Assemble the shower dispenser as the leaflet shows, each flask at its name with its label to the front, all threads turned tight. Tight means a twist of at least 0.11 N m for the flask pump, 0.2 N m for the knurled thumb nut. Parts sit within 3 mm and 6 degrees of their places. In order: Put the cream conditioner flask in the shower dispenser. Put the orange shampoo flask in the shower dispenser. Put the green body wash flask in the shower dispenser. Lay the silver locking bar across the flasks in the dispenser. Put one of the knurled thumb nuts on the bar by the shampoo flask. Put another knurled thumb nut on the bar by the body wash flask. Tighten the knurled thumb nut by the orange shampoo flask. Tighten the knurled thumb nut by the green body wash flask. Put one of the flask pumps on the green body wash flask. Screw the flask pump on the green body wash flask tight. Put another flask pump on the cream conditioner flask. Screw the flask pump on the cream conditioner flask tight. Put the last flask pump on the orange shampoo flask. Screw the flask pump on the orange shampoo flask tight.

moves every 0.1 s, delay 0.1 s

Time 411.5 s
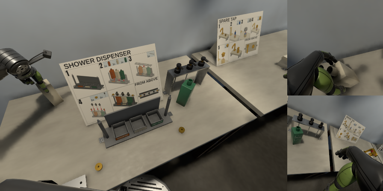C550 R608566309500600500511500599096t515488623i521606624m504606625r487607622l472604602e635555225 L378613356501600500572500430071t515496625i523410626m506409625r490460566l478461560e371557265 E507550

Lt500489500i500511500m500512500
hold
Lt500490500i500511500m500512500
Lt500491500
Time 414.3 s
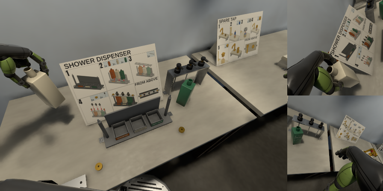C550 R608565309500600500511500599096t515488623i521606624m504606625r487607622l472604602e635555225 L414571324500600501457500410046t515485624i524424625m506424625r490457556l478458551e368555244 E507550

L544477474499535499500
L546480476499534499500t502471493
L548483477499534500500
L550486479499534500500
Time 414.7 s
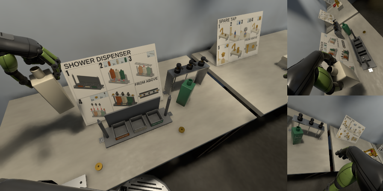C550 R608565309500600500511500599096t515488623i521606624m504606625r487607622l472604602e635555225 L433562314499600501418500443046t515485624i524424625m506424625r490457556l478458551e368553253 E507550

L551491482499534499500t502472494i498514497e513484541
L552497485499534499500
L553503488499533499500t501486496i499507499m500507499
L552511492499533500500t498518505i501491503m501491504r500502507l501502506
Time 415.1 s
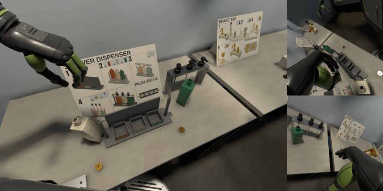C550 R608566309500600500511500599096t515488623i521606624m504606625r487607622l472604602e635555225 L456560306499600501400499491006t517459619i522438622m506438621r490457556l478458551e373546270 E507550

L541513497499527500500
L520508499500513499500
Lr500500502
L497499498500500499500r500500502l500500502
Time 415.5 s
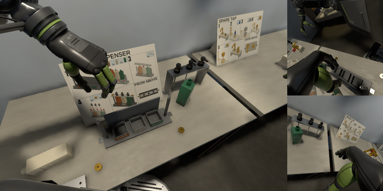C550 R608566309500600500511500599096t515488623i521606624m504606625r487607622l472604602e635555225 L470564305499600500402499522034t515477624i523429626m507428625r490459563l479460557e383544287 E507550

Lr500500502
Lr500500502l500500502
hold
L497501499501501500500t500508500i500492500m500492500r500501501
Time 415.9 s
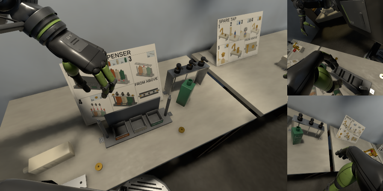C550 R608566309500600500511500599096t515488623i521606624m504606625r487607622l472604602e635555225 L469564305500600500402500522035t515479624i523428626m507428626r490459565l478460559e383545287 E507550

L488508497502505499500t500518500i500481500m500482500r500501501l500501501
L477517496503509499500
L466525494505514498500
L457532491507518497500
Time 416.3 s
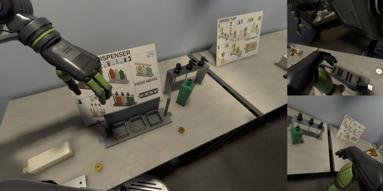C550 R608566309500600500511500599096t515488623i521606624m504606625r487607622l472604602e635555225 L463569304501600504405500532068t515495625i523411626m507412626r490460566l478461560e379547283 E507550

L452536489508519496500
L451537487508520496500
L451538485508522495500
L452539484507522495500
